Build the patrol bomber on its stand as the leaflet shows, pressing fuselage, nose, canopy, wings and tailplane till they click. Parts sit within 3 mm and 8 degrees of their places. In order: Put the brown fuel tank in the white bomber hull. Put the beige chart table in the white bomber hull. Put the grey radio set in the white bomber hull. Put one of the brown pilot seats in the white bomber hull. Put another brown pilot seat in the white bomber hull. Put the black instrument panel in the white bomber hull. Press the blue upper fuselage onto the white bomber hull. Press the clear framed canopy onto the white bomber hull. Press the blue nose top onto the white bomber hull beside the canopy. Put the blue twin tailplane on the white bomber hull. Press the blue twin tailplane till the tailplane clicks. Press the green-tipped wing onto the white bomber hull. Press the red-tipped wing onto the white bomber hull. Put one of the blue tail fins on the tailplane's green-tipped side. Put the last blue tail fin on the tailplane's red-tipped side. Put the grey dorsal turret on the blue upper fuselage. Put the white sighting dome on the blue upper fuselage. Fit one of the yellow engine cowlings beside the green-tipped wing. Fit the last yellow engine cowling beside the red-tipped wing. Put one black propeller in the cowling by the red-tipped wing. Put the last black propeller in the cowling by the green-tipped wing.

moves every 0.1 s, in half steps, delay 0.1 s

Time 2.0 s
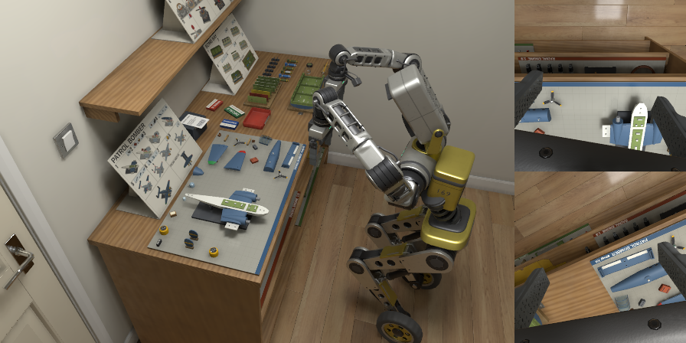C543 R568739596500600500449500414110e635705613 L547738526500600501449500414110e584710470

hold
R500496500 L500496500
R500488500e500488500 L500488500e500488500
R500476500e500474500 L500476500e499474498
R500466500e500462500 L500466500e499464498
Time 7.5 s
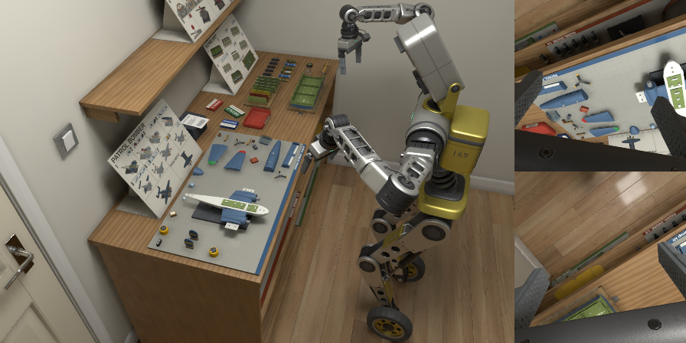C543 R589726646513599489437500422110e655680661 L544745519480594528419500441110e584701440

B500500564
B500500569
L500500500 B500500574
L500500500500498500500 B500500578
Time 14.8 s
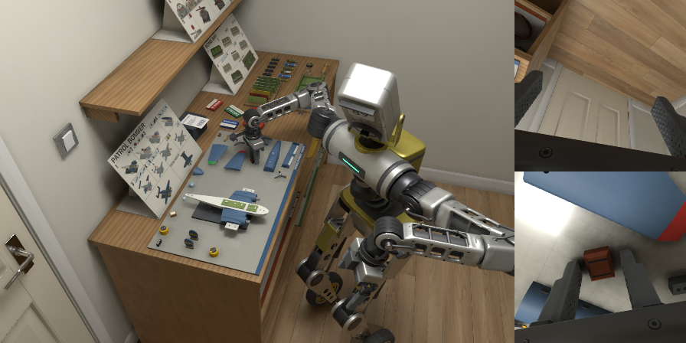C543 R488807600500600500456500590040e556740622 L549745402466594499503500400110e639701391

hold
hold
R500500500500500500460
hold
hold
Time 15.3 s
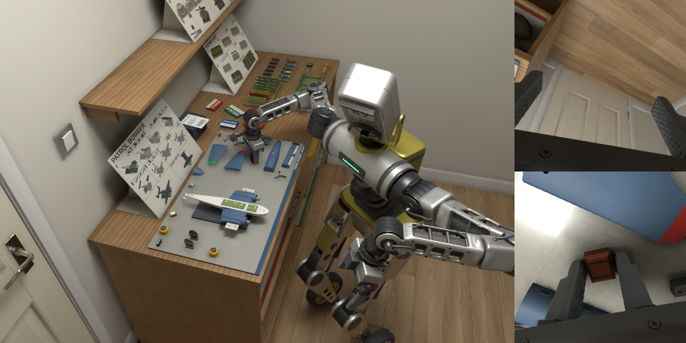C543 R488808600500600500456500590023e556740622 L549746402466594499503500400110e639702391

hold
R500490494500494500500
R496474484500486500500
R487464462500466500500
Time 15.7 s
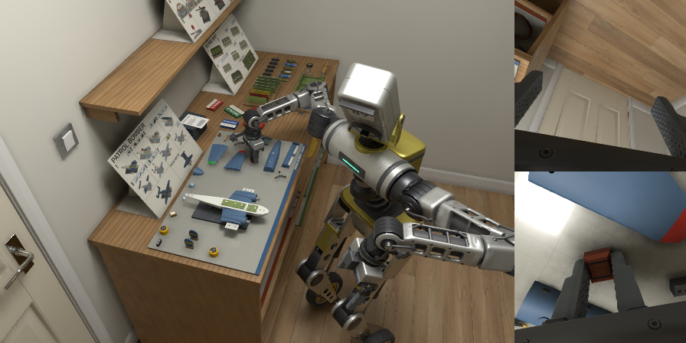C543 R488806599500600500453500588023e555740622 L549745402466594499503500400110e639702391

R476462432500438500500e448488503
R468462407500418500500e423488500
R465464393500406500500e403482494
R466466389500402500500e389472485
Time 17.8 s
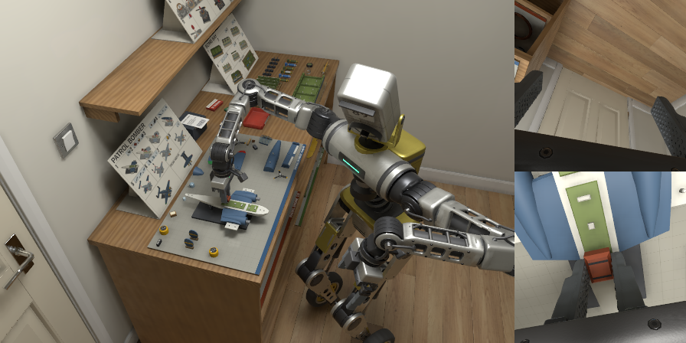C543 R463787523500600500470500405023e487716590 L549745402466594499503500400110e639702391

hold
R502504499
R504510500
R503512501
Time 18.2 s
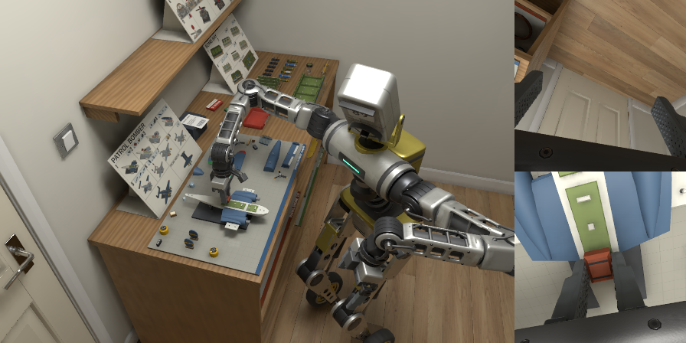C543 R463788523500600500470500405023e487716589 L549746402466594499503500400110e639702391

R500508500
R500506500
R500508500
R500510500
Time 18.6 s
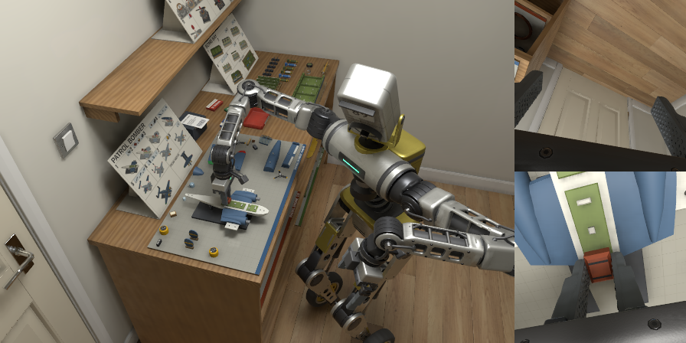C543 R464790523500600500470500405023e487717589 L549746402466594499503500400110e639702391

R500510500
R500506500
hold
hold
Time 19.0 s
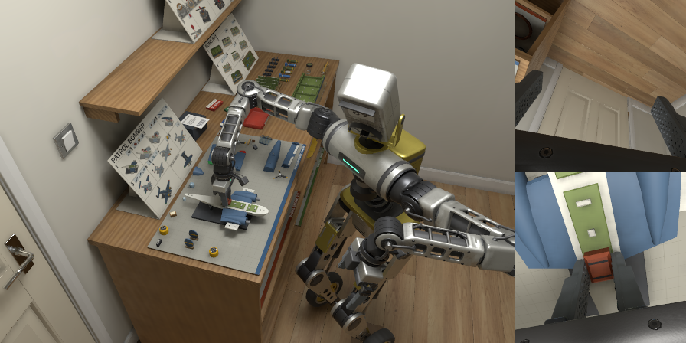C543 R464791523500600500470500405023e487717589 L550745402466594499503500400110e639702391

R500502500500500500510
R500502500500500500509
R500502500
hold
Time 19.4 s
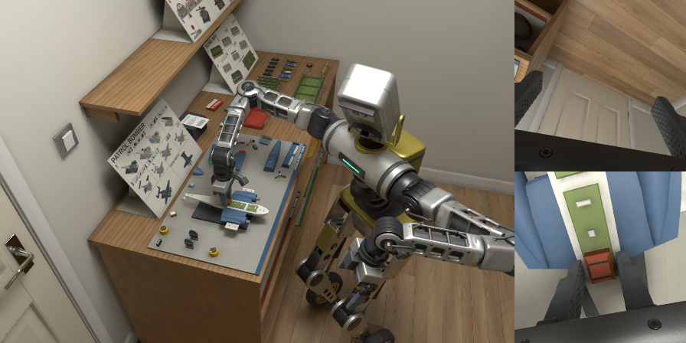C543 R464792523500600500470500405032e487717589 L549746402466594499503500400110e639702391

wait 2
R500484500
R496470500500502500500
R478464500500510500500
R458470501500520500508
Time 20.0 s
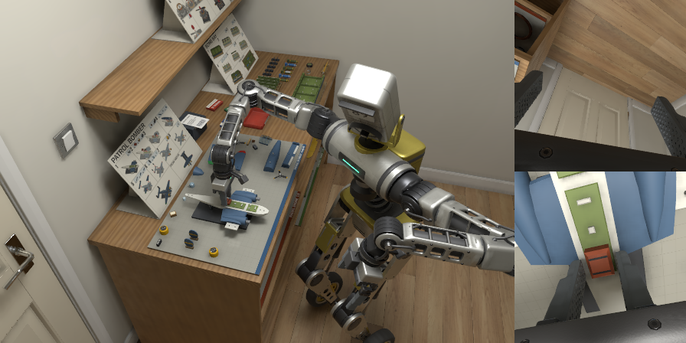C543 R463788523500600500469500405032e487717589 L549745402466594499503500400110e639702391

R427486500502534499500
R403502499500546500500
R391510501500552500500
R389514502500554500500e472500440
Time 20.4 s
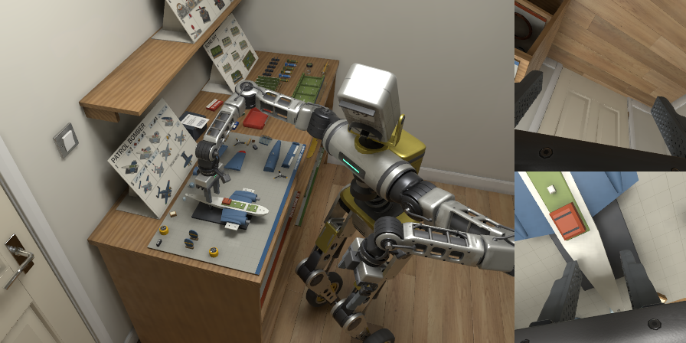C543 R449785523500600500448500415040e484716584 L549745402466594499503500400110e639702391

R389520502500554500500
R393528501501552502500
R406536502501544502500
R421540501501536502500
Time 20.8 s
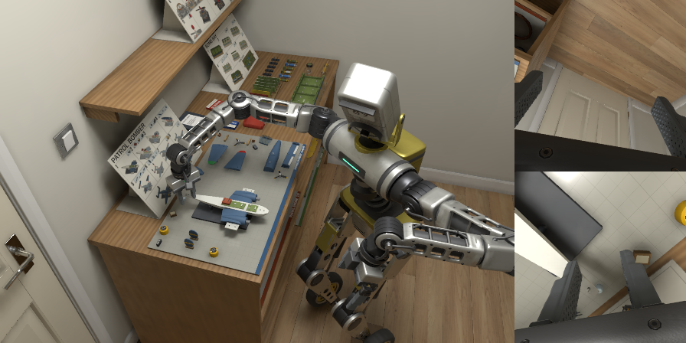C543 R425789524501600500418501442040e478718569 L549746402466594499503500400110e639701391

R441538502501528502500
R460532501501520502500
R477520500499510503500
hold
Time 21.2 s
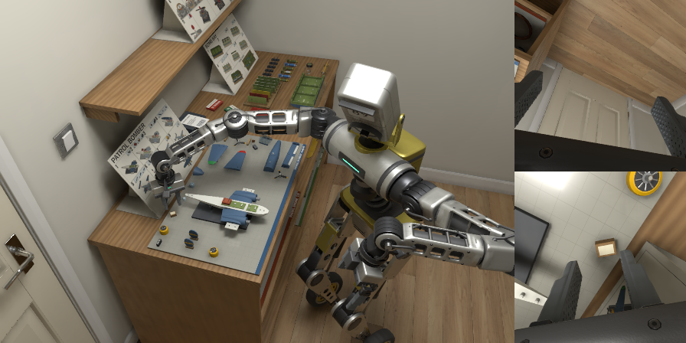C543 R412796524501600500408501461040e476726553 L549746402466594499503500400110e639701391

hold
hold
R501514502
R501528502
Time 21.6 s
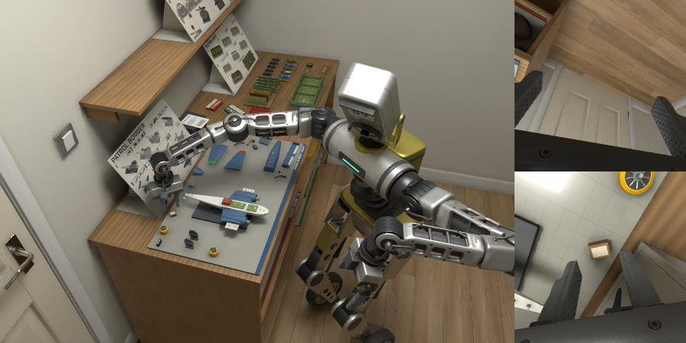C543 R411797524500600500407500462040e476727552 L549745402466594499503500400110e639701391

R501538502
R500538500
R502532499
R500524500
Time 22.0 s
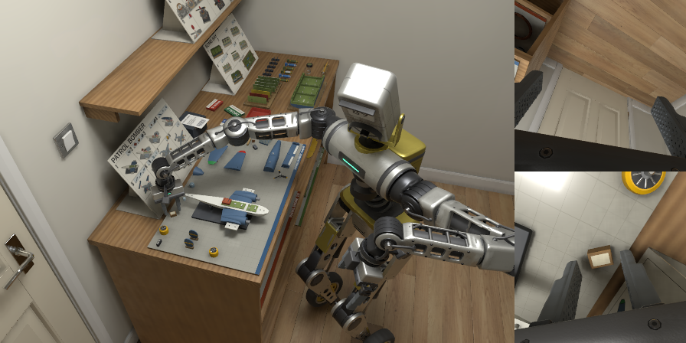C543 R411805524500600500407500462040e476731550 L549746402466594499503500400110e639701391

R500512500
hold
R500500500
hold
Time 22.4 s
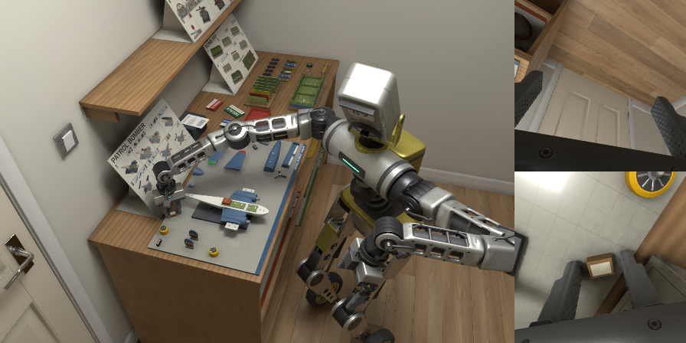C543 R411808524500600500407500462040e476733549 L549746402466594499503500400110e639701391

R500500500500500500460
hold
hold
hold
R500498500
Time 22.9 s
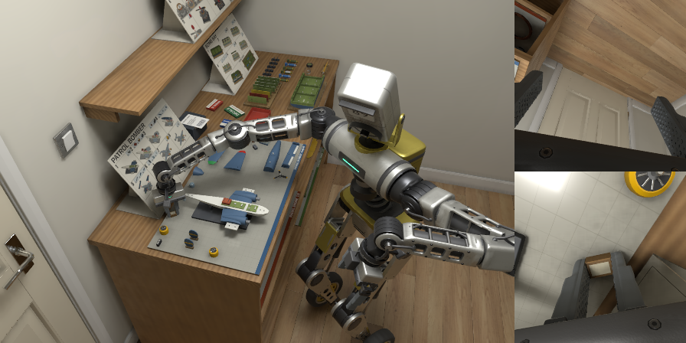C543 R411808524500600500407500462023e476733549 L549746402466594499503500400110e639701391

R506482498500498500500
R515464499500494500500
R532450500500486500500
R551444498502480499500
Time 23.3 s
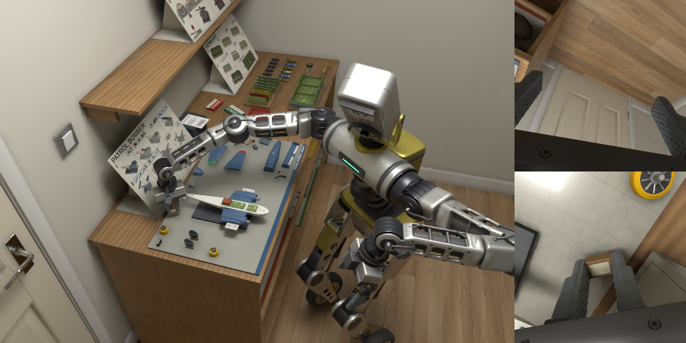C543 R413803524500600500409500459023e476730553 L549746402466594499503500400110e639701391

R569440497502472499500
R588438496499464498500e520446580
R601446495499458498500
R611460494499454498500
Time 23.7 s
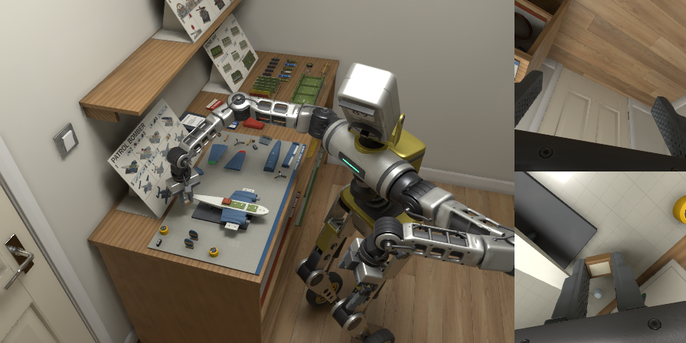C543 R430790523499600500421499439023e479718571 L549746402466594499503500400110e639702391

R617472493501452497500
R620480494501450497500
R616486494501452497500
R609494494501454497500
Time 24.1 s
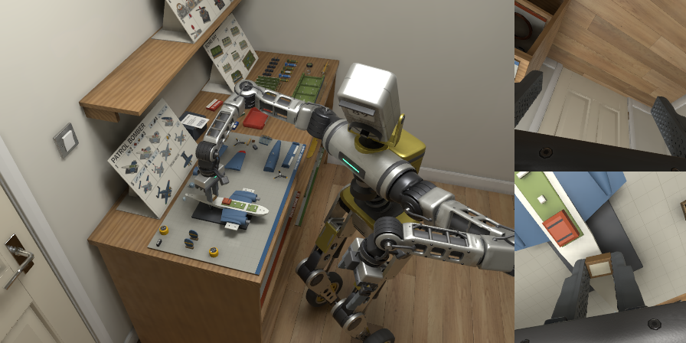C543 R455784522499600500447500415023e485714585 L549746402466594499503500400110e639702391

R588504496499462498500
R557514497499476498500
R527518498501488497500
R510516498
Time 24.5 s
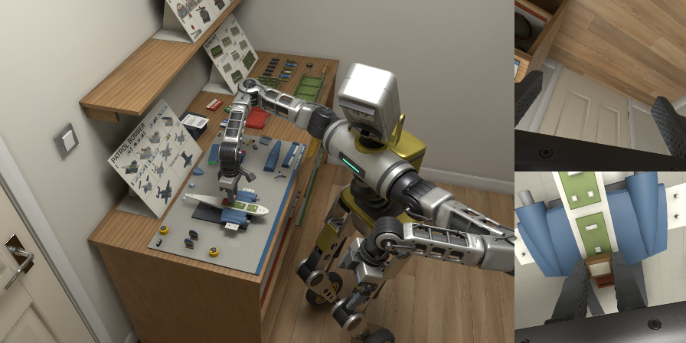C543 R471785521500600500469500405023e488716590 L550745402466594499503500400110e639702391

R502510499500498500500
R500506500
hold
R500502500
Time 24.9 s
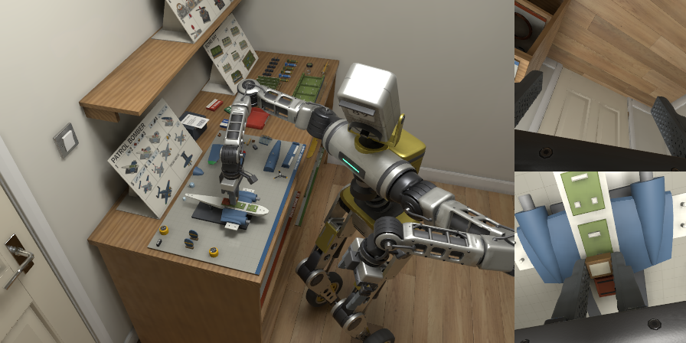C543 R472787521500600500470500405023e487716589 L549745402466594499503500400110e639702391

hold
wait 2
R500504500
R500510500
R500512500e499496496
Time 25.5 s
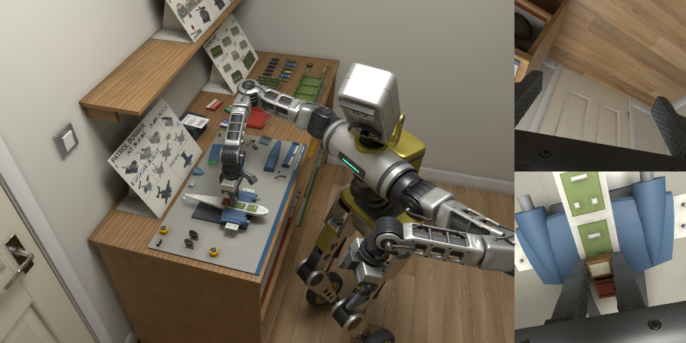C543 R472788521500600500470500405023e487716589 L549745402466594499503500400110e639702391

R500508500
R500506500
R500508500
R500510500
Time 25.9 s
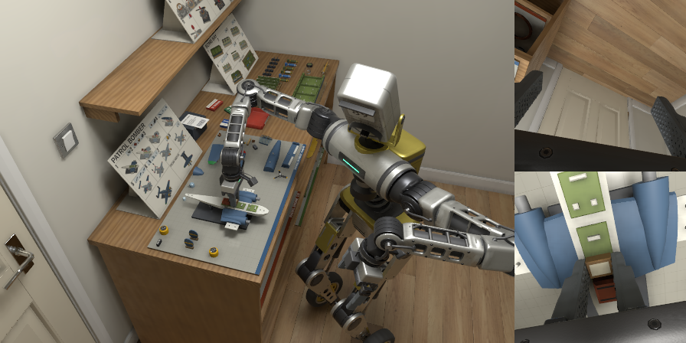C543 R472790521500600500470500405023e487716589 L549745402466594499503500400110e639702391

R500510500
hold
hold
hold
R500504500500500500510
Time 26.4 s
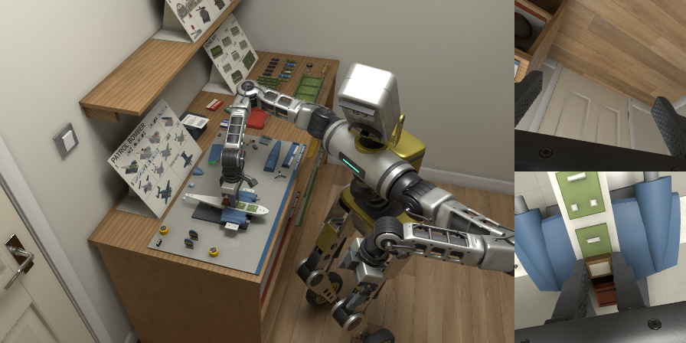C543 R472791521500600500470500405023e487717588 L550745402466594499503500400110e639702391

R500504500500500500509
hold
hold
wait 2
R500486500
